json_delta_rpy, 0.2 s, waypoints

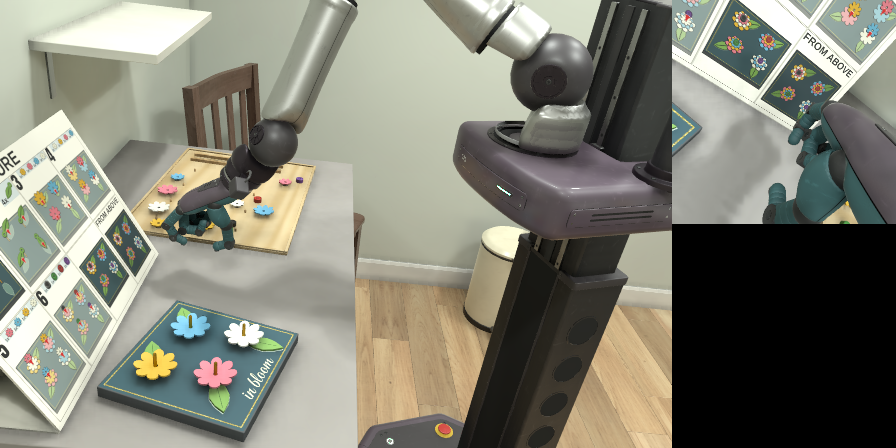R 555 -156 887, -1 0 -100, 91 -42 0, 28, tips 15 17 108, 16 76 107, 6 43 73, -10 40 65, -21 39 59. Base. Camera 660 720 1429, -33 -82 -48, -94 31 11

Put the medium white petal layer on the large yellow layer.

{"arm": {"position": {"x": 14.0, "y": -73.4, "z": -11.8}, "rotation": {"roll": 0.3, "pitch": -0.4, "yaw": 4.5}, "thumb": {"thumb_x": 0.8, "thumb_y": -0.1, "thumb_z": -1.5}, "index": {"index_x": 0.0, "index_y": 0.6, "index_z": 0.0}, "middle": {"middle_x": 0.1, "middle_y": 0.0, "middle_z": 1.4}, "ring": {"ring_x": 0.0, "ring_y": 0.3, "ring_z": 0.6}, "little": {"little_x": 0.4, "little_y": -0.5, "little_z": -0.1}}, "base": {"forward": -0.1, "left": -0.1, "turn_left": 0.0}}
